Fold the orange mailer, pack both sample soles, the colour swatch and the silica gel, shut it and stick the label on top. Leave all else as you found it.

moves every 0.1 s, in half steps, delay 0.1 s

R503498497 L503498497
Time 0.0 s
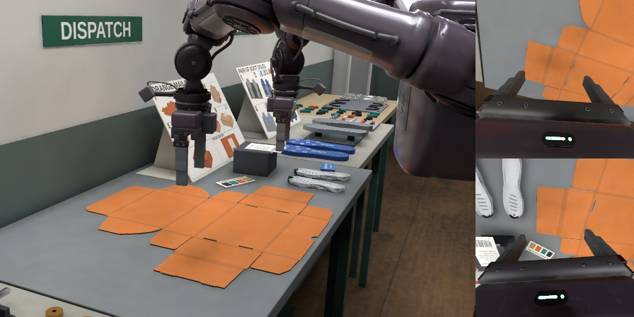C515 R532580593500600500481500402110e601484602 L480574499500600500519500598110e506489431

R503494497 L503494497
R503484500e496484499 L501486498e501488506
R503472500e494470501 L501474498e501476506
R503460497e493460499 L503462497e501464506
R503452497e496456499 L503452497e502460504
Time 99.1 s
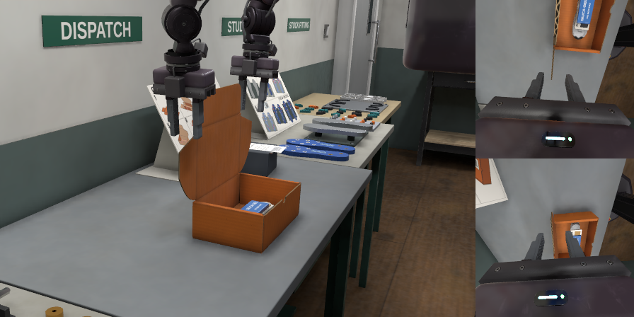C515 R510556584496599491592500460040e579466617 L477556508505599510592500460040e500467435

R503498500
hold
hold
R503502500 L503502500
R501516498 L503516500
R500532497498500499500 L503532500
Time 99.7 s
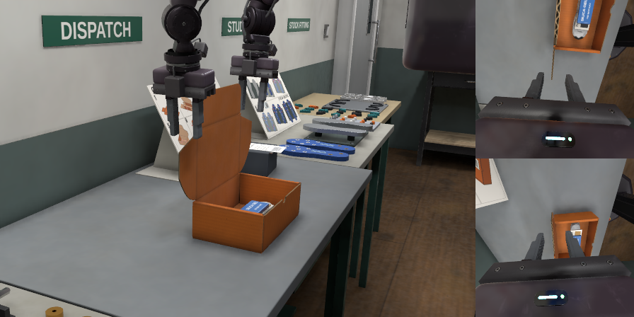C515 R510557584496599491592500460040e579466617 L477557508504599510592500460040e500467435

R498536496 L502536501
R498532496 L502530501
R501528496 L504528501
R504524495500500500460 L504524501500500500460
R503512497 L504514501
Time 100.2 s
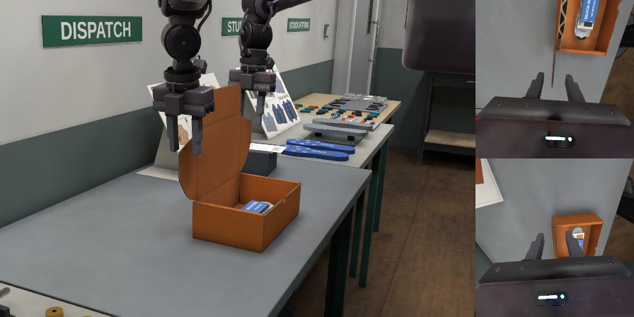C515 R509566583497599490592499460040e576471616 L477566509505599510592500460040e499472437

R503502500
hold
hold
hold
hold
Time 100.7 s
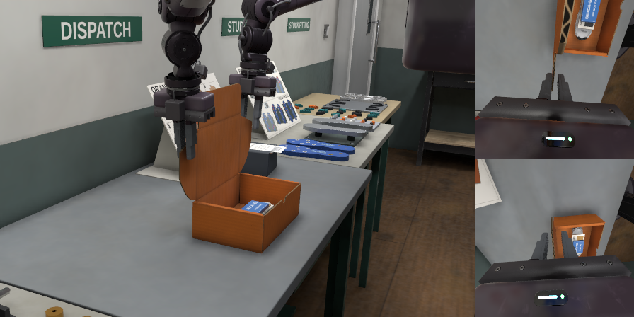C515 R509567583497599490592499460010e576471616 L477567509505599510592499460002e499472437

hold
R504498498500504500500 L505498497500496500500
R511500493500522500500 L512498494500476500500
R520500488502544501500 L522500492500454500500
R525500482502562501500 L529500493500440500500
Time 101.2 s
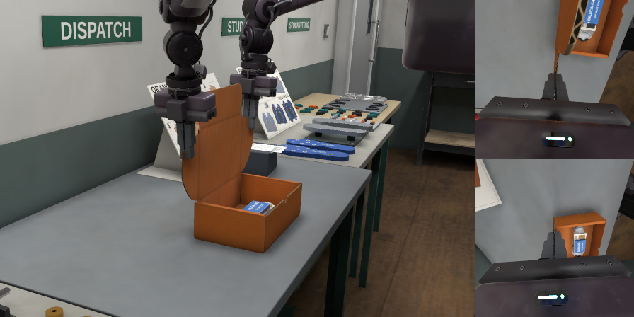C515 R510567583495599491586500449002e579473617 L478567508503599510596500472002e500473435

R526500477500570500500e511510506 L534500497500432500500e502510491
R524502473499574502500 L536502501500426500500
R522502469500576503500 L537502505502424501500
R519504464501576506500 L539504509503424503500
R517506463501576508500 L540506512506424505500
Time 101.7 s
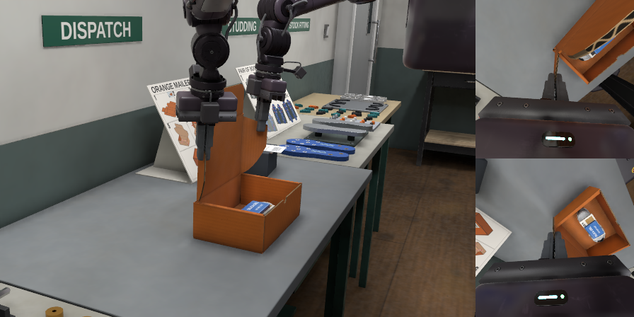C515 R517567576488599498534502406002e582477619 L487567509493599511592502539002e501478431

R519510461500572516500e491518492 L541510513510426510500e497516513
R519514461501568521500 L542514511514432514500
R519518461500560526500 L541516510517440517500
R521522465502552530500 L538520507520448519500
R524528471505538535500 L537528502523462526500
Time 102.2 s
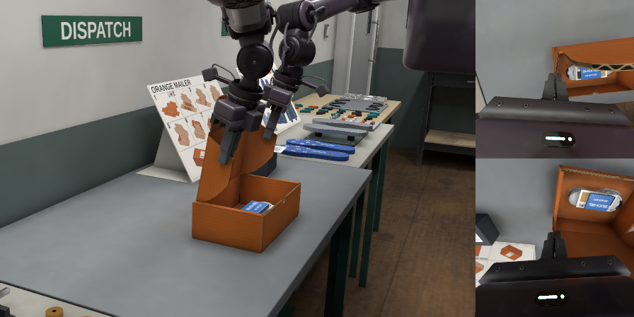C515 R521570566470595512470502405002e580484617 L498571512470594514549502587002e501484434

R527534476508522540500 L537532496523478532500
R528534481511508537500e526554500 L533534494520492532500e518554481
R525532485512502533500e523532503 L528532494514498530500e512534482
R520530488510500526500e491492498 L523528493511500524500e497490507
R515524491509498520500e454466483 L517522495509502520500e482462542
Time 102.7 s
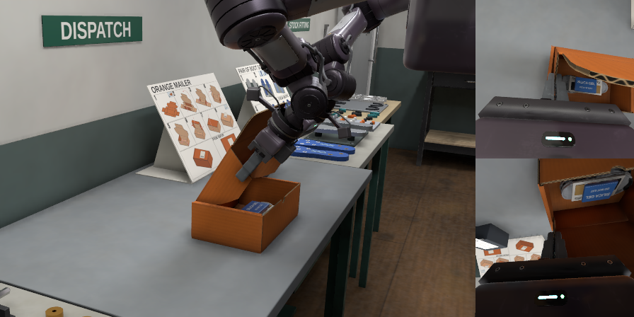C515 R527579561441576526455497411002e581492616 L506579511440576525535497594002e503492434

R508516496507498511500e457472480 L505514497506502512500e484470541
R503508500e482490493 L501506498
Re500500500
hold
R503502500498498499516
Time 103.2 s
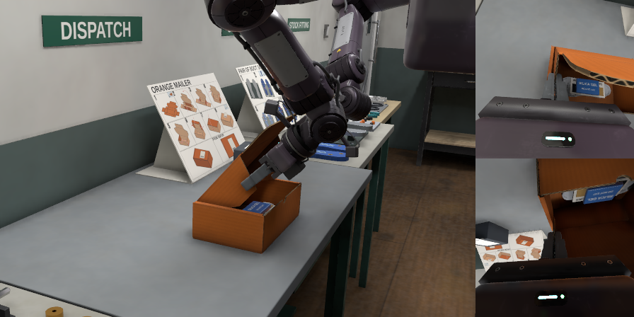C515 R529581560435570529456497410002e575488613 L507581510434570528536496593002e501488440

R503502500500498497500
R503498500503498497500e514508511
R515486497e525506517
R532468492500498497528e538504526
R531470497495486491500e530460530
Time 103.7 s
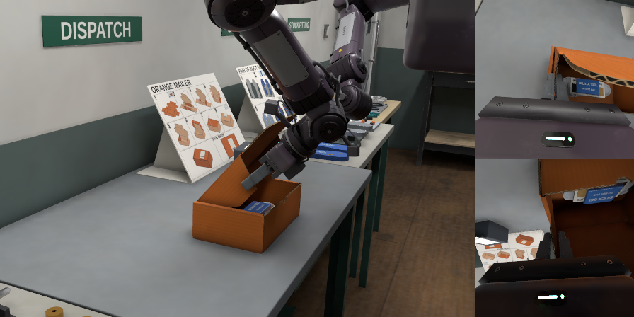C515 R531579560435570529457498410025e580488616 L507581510435570528536496593002e501488440

R519482508487468481500e532406531
R510488513482460475500e557406541
R510490513478456477500e603442545
R511492512471456492500e628472542
R508490509465456508500e640498531
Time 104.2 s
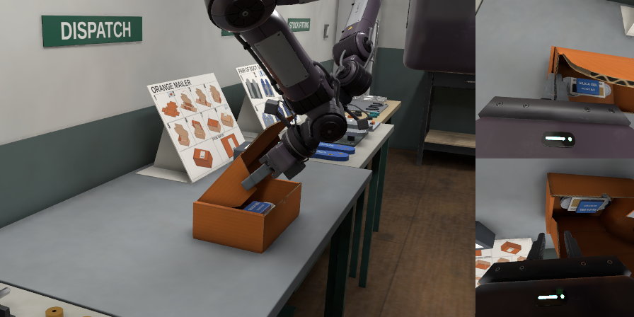C515 R535574562444583497487488402035e601471626 L507581510435570528536496593002e501488440

R507488508464452519500e638522514 Le501502496
R507490508465446533500e624536500
R508488512472440550500e587542491
R510488513485438563500e545536493
R508488512497438570500e509538495
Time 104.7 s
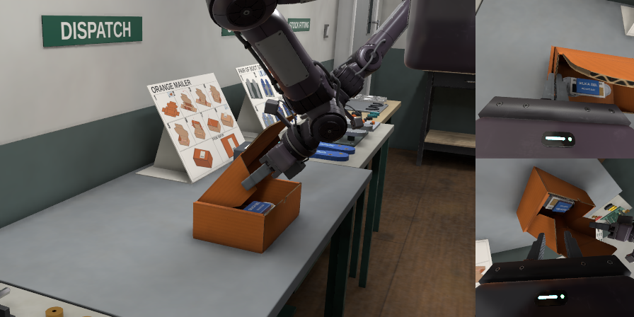C515 R537571565439556445544466417035e629479627 L507581511435570528536496593002e501488439

R505484507506444575500e490538497
R503476500511450578500
R498462490514454581500
R491448482512458584500
R488440477510462586500
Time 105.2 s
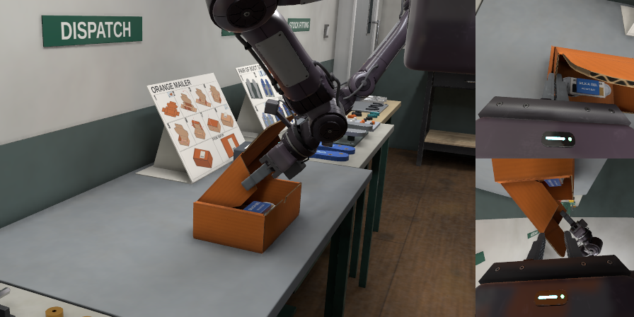C515 R537564565447518417584524451035e622487627 L507581511435570528536497593002e501488439

R487442471510466580500
R485464465507480549500
R485488462502494517500
R488498470
R494500479
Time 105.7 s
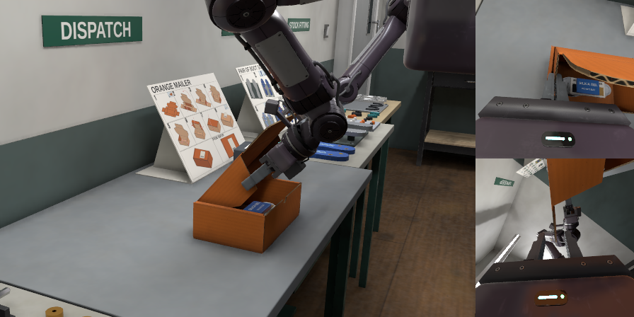C515 R533555557461500408571564470035e614491626 L507581510435570528536497593002e501488439

hold
R499498494
R500498497
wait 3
R503498497
hold
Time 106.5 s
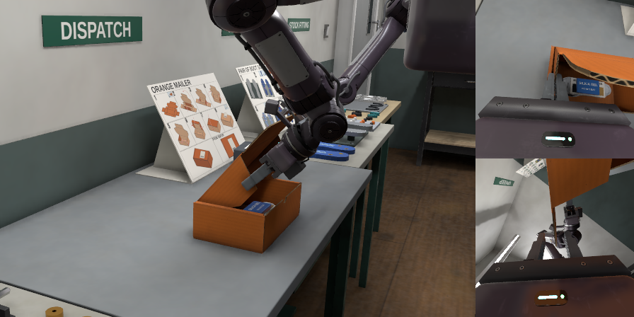C515 R532555556460500408571563469035e614491626 L507581510435570528536497593002e501488439

hold
R501498498
hold
hold
R501498498500500500465
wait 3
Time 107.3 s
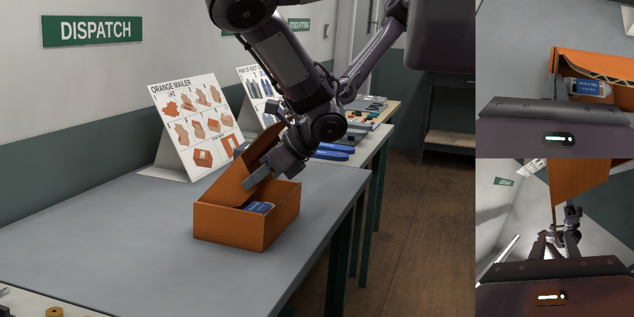C515 R532555556460500408571563469018e614491626 L507581510435570528536497593002e501488439

hold
hold
L500500497500500500516
L500498497497502500500
L508488491
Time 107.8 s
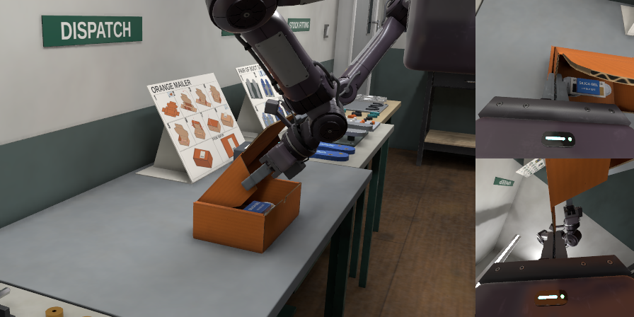C515 R532555556460500408571563469002e614491626 L507581510435571527537498593002e501489438

L525470482
L526466475487516500500
L511480470464544499500e509480448
R508506493504500511500 L500490469450562498500e508468455
R516516490513500531500 L494492469446566497500e499462476
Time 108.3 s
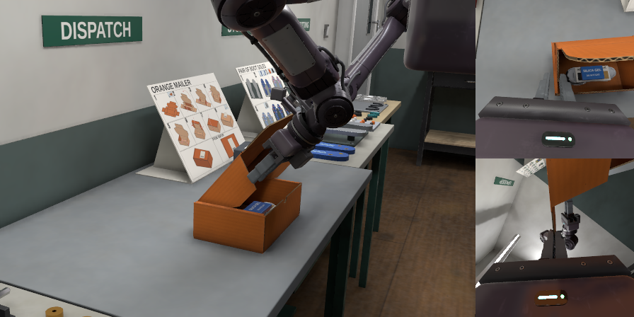C515 R533555556460500408569566470002e614491626 L511575504444578528562517577018e503486427

R523526488522500552500 L494494467447568496500e499450492
R527538486530500568500 L494494467448570491500e495442496
R527544486535500577500 L495490465449570490540e496446499
R523548488538500583500e483528489 L496486463453572488540e500448497
R515550491537500584500e486536486 L498468465456574487540
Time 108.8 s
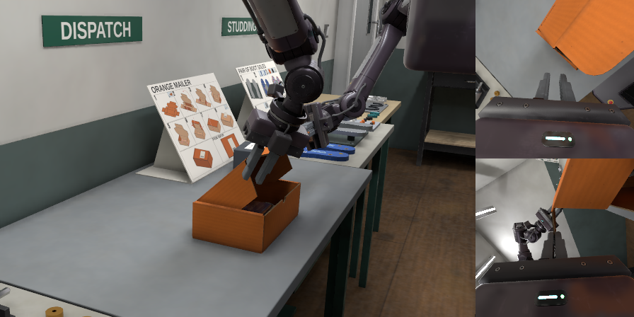C515 R539566553461500408514599494002e610495624 L509573495467593517594532507018e503471424

R509550495537502584500 L499440466462578490540
R505550497537502584500 L503440474475560493538
R498548499539500586500 L503470487490528497500
R494542501537500579500
R489536504532500572500 L500500500
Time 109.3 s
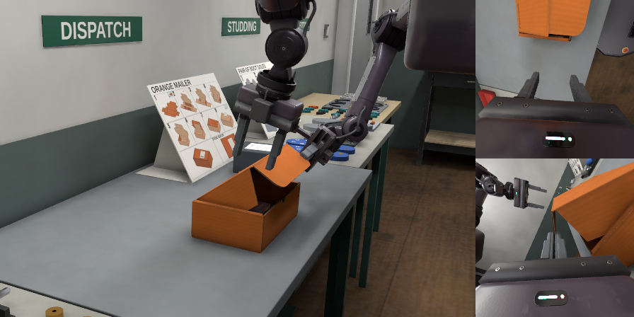C515 R540579552461500408440576526002e603506618 L509563490478597510589524461070e505462420

R488528506528500561500
R490516502522502546500
R498502499507502513500
R509484495488500470500
R513468493472500439500
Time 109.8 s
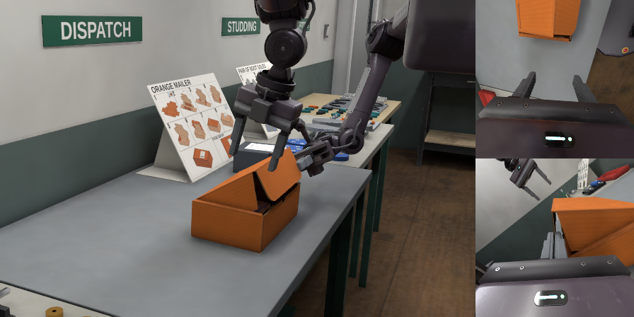C515 R538582553460500408425558532002e602509617 L509563490478597510589524462070e505462420

R512456494467500424500
R505444497463500419500e520454526
R497438500461500414500
R496450502470498432528
R500474500487498469500
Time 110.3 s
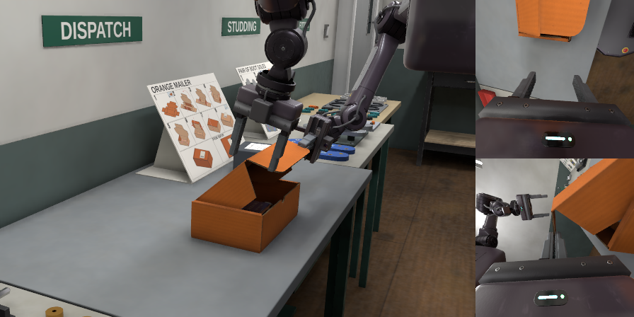C515 R539568553460500408487599506002e608497623 L509563490478597510589524462070e505462420

R501492498
hold
hold
hold
R501500498500500500500
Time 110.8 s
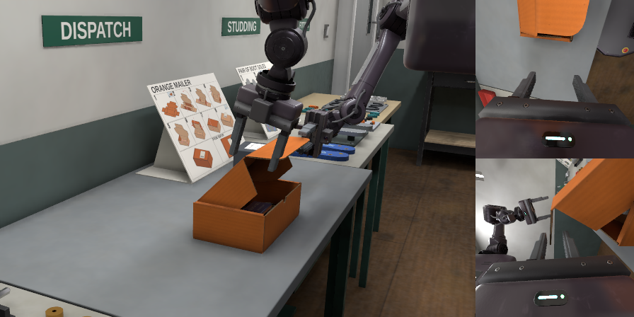C515 R539567553460500408490599505030e609497624 L509563490478597510589524462070e505462420

hold
R508498512
R521498540
R523498545
R514498521
hold
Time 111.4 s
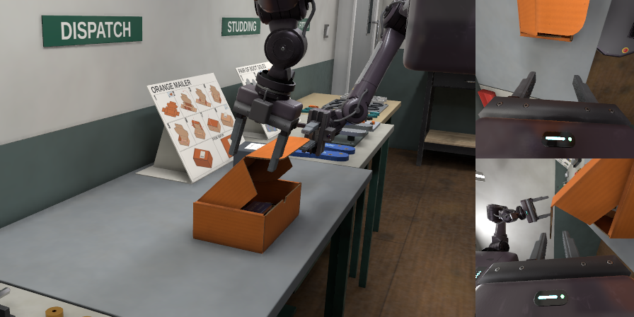C515 R542568560460500408490599505030e613495624 L509563490478597510589524462070e505462420

R500498497
hold
hold
hold
L504498498
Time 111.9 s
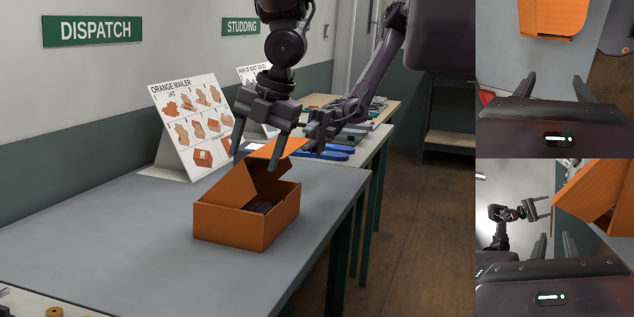C515 R542567560460500408490599504030e613496624 L509563490478597510589524462070e505462420

hold
hold
hold
R480520538515492497470 L506474533504500508500
R455540572530486491500 L514450571507500516500
R431544573533490488500 L522450590506500518500e475462619
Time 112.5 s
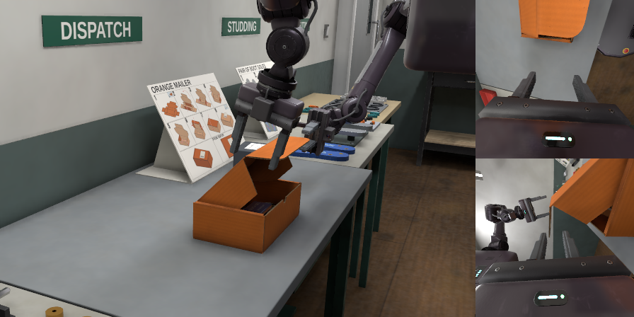C515 R539570566464508407492599512030e608494624 L510559495474596512588529462070e502459429

R413544556533496488500 L527462594504500514500
R402542541535502485500 L535476593504500508500e498470632
R398538530537504483500 L543492589e512470631
R398540520539506483500e422492473 L545498588e520482622
R403544509542504483500e421494464 L545498588e532480613
